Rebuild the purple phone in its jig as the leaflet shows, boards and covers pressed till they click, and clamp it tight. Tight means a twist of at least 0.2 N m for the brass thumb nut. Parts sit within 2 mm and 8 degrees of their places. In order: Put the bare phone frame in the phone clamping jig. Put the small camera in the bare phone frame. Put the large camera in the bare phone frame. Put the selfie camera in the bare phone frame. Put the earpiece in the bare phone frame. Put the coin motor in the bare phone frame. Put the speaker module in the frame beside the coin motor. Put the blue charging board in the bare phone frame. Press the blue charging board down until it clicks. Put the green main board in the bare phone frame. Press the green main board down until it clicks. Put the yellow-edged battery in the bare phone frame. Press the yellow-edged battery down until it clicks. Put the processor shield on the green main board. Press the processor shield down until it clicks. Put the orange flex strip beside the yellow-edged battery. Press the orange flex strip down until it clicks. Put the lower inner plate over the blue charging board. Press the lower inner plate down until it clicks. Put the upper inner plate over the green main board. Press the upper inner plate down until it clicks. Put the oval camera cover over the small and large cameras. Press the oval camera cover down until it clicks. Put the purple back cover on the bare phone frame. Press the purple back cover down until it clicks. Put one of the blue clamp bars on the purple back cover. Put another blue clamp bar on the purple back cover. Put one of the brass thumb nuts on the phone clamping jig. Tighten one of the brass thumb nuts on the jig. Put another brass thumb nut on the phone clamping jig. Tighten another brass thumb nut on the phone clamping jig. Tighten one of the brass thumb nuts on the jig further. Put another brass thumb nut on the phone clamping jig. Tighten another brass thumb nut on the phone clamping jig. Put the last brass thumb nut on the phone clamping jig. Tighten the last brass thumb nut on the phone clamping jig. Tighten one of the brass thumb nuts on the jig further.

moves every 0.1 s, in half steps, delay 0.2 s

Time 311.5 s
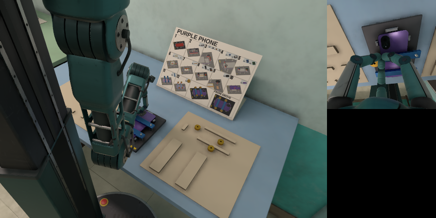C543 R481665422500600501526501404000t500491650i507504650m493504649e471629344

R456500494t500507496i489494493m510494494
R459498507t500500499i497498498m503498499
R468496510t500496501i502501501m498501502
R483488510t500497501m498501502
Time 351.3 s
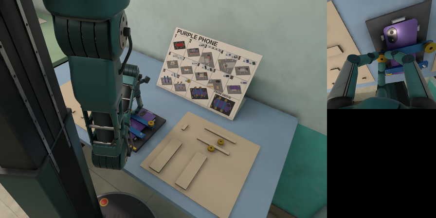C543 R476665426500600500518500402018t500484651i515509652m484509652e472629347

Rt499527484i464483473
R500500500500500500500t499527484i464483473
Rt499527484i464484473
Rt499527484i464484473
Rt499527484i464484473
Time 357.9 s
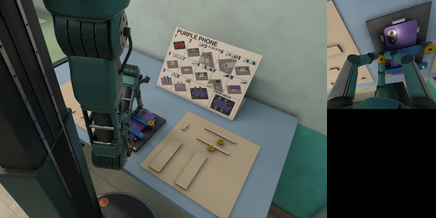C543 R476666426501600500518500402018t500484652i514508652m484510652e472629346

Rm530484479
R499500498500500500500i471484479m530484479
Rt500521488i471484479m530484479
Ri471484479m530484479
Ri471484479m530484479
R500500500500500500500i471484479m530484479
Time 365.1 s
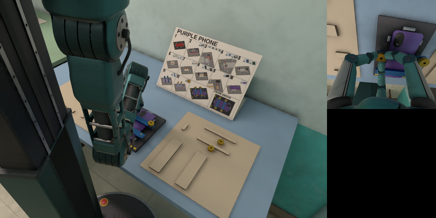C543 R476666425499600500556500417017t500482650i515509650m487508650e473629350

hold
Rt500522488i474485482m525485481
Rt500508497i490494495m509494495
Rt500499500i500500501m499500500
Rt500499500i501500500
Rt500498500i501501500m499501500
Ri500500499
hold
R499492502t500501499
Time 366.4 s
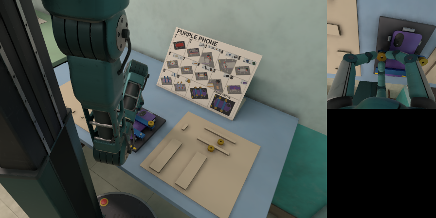C543 R475663426500600500556500417022t500480650i517510651m484509650e473629351

Rt500497502i503502501m495503502
Rt500496502
Ri503502501
R504498499t500499501i501501501
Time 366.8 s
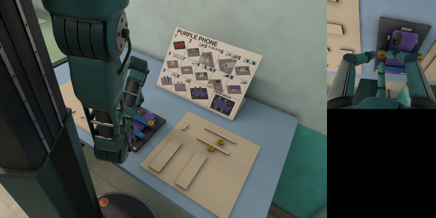C543 R475660426500600500556500417028t500477652i519511651m481511651e473629352

R525496492500504500500t500503499i496498499m504498499
R550494483500508500500t500501500i500500501m500500501
R585496470500516500500
R610496464500524500500m498501501
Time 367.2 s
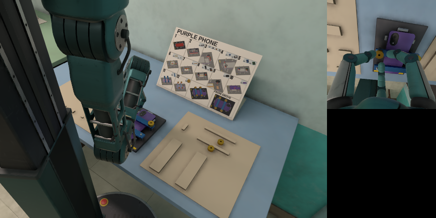C543 R481660425500600500553500415027t500478652i519511652m482511652e473629352

R622498459498530499500
R623500460498534499500
R623500460499538498500
R623500460499540498500
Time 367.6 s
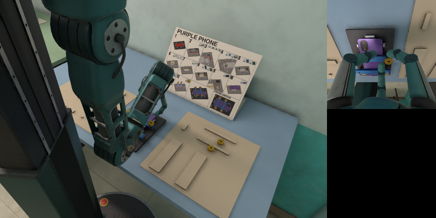C543 R505659417499600500535501406030t500477652i520512653m480512653e475629353

R623500460499540498500
R624500458498542499500
R626500458499542498500
R625500460499540498500
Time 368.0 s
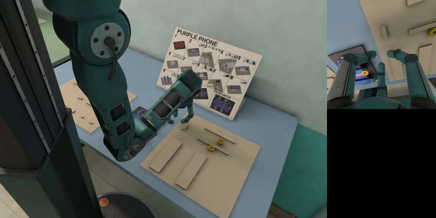C543 R531659409499600500506500400030t500477652i520512653m480512653e483628356

R623500460499538498500
R621502461499534498500
R607514466501528498500
R587528472501522498500
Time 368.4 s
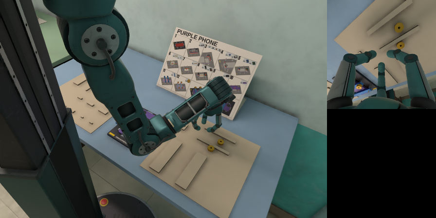C543 R556660400499600500479500402030t500477652i520512653m480512653e496625359

R555538482499514498500
R525540492499510498500
R506526500
hold
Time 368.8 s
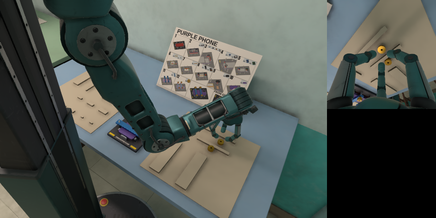C543 R569667396500600500468500405030t500477652i520512653m480512653e503623359

hold
hold
R499516502
R499530502
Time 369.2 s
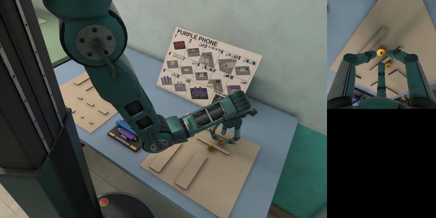C543 R569668397500600500467500406030t500477652i520512653m480512653e502623359

R500532500
R500524500
R500516500
R500508500
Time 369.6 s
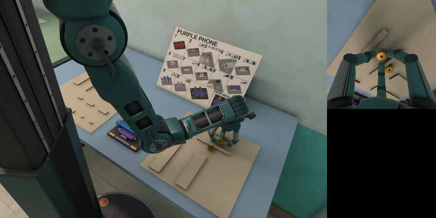C543 R569674397500600500467500406030t500477652i520512653m480512653e501624359

R500504500
hold
hold
hold
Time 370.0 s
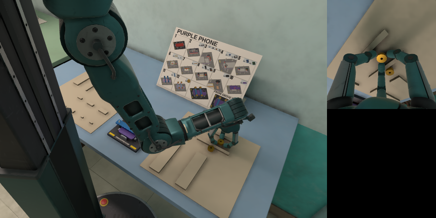C543 R569675397500600500467500406030t500477652i520512653m480512653e501624359

Rt500504501i496498500m504498500
Rt500503499i495497498m505497498
Rt500506497i490494495m509495496
Rt500509496i488493494m512493494
hold
Ri490494496m510494496
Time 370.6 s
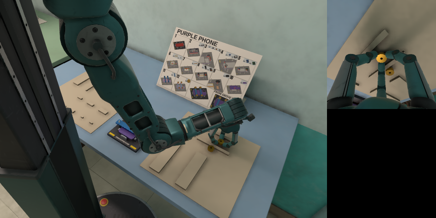C543 R569675397500600500467500406021t500481651i516509651m484509651e501624359

hold
hold
hold
R498474499
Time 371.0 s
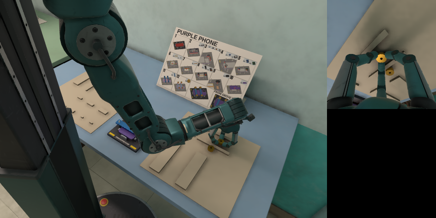C543 R569675397500600500467500406020t500481652i516509652m484509652e501624359

R494446500500496500500
R467424505500486500500
R434422513499476502500
R400448517499468502500
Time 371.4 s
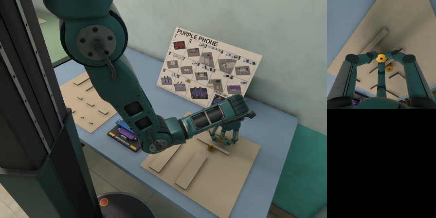C543 R568668397501600500469500405020t500481652i516509652m484509652e501624359

R380478520499460502500
R369496521499454502500
R369500523499450502500
R371502522499448502500
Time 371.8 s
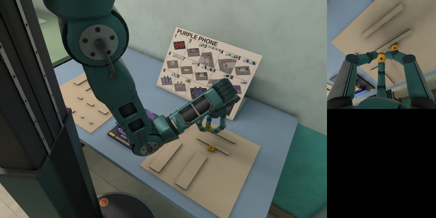C543 R547658400501600500494500400020t500481652i516509652m484509652e489627357

R371502522499446502500
R369502521499446502500
R369500521499446502500
R369500521501448502500
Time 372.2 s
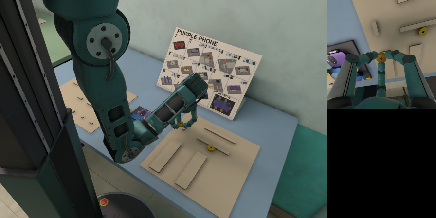C543 R520658404501600500531499405020t500481652i516509652m484509652e476629352

R369502521501450502500
R369502523501452502500
R373502523499456502500
R384504519499464504500
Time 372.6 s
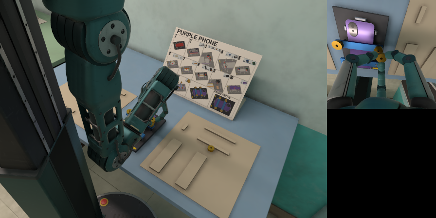C543 R493658409502600500563499422020t500481652i516509652m484509652e470629345

R400506517501472504500
R428516513501480502500
R454522508501488502500
R479516502
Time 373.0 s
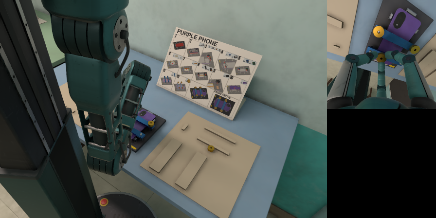C543 R471659412501600500580499440020t500481652i516509652m484509652e471629343

hold
hold
hold
R500504500
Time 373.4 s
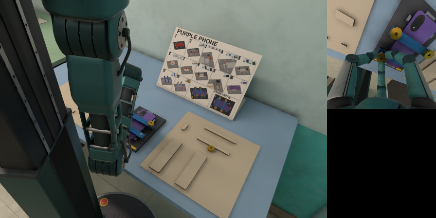C543 R467662413500600500582500442020t500481652i516509652m484509652e472629342

R501508498
R502510499
R502510499
R500508500
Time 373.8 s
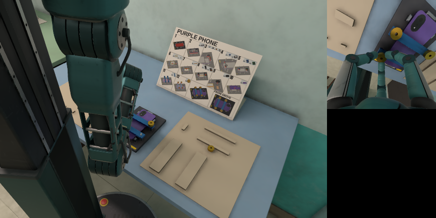C543 R467663413500600500582500442020t500481652i516509652m484509652e471629341

R500508500
R500506500
R500502500
hold
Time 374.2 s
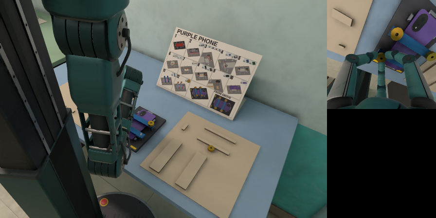C543 R467665413500600500582500442020t500481652i516509652m484509652e471629341

hold
Rt500504499i495497498m505497498
Rt500501500i499500500m501500500
Rt500499500i501500500m499500500
Rt500498500i501501500m499501500
Rt500498500i502501500m498501500
Rt500498500m498501500
Ri502501500
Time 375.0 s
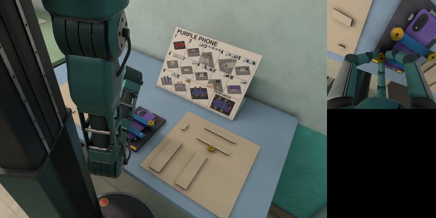C543 R467665413500600500582500442025t500479652i518510652m482510652e471629341

Rt500499500i502501500m498501500
Rt500499500i502501500m498501500
Rt500499500
R500492500t500499500
R500478500t500499500
R498474499t500504500i496498500m504498500
R493484494
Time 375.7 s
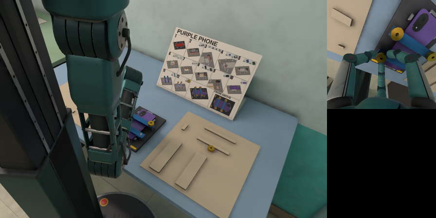C543 R467664412500600500582500442030t500477652i520512652m480512652e471629341

R488494490t500504500i496498500
R486498490t500504500i496498500m504498500
R488500490t500504500i496498500m504498500
R490500491t500504500i496498500m504498500
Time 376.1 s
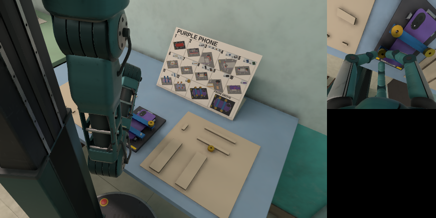C543 R465661411500600500582500442022t500481652i517510652m483510652e472629340

R488500490t500504500i496498500m504498500
R488500490t500504500i496498500m504498500
R488500490t500504500i496497500m504498500
R488500492t500504500i495497500m504498500
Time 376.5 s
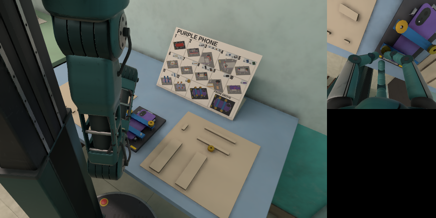C543 R463661409500600500582500442012t500486652i512507653m488507652e472628338

R491506493t500504500i495497500m504498500
R495516496t500504500i495497500m504497500
R498520499t500504500i496498500m504497500
R501514504t500502500i498499499m502499499
